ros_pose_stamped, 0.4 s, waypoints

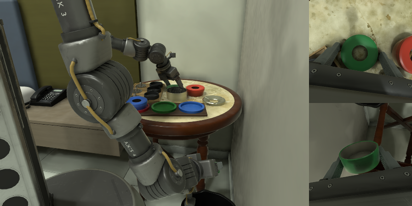R 439 -200 49, 74 47 -48, -65 66 -37, 78. L 587 289 158, 48 12 -87, 23 -97 0, 96. Base. Camera 56 -697 532, 36 85 -38, 91 -40 -4
right_pose: {position: {x: 0.4390, y: -0.2000, z: 0.0493}, orientation: {x: -0.412, y: 0.755, z: 0.031, w: 0.510}}
right_gripper: {position: 0.0783}
left_pose: {position: {x: 0.5873, y: 0.2890, z: 0.1580}, orientation: {x: -0.960, y: -0.113, z: -0.256, w: 0.030}}
left_gripper: {position: 0.0957}
base: {forward: 0.0000, left: 0.0000, turn_left: 0.000}

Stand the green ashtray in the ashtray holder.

right_pose: {position: {x: 0.4391, y: -0.2008, z: 0.0493}, orientation: {x: -0.567, y: 0.646, z: -0.082, w: 0.504}}
right_gripper: {position: 0.0684}
left_pose: {position: {x: 0.5875, y: 0.2888, z: 0.1841}, orientation: {x: -0.959, y: -0.114, z: -0.256, w: 0.030}}
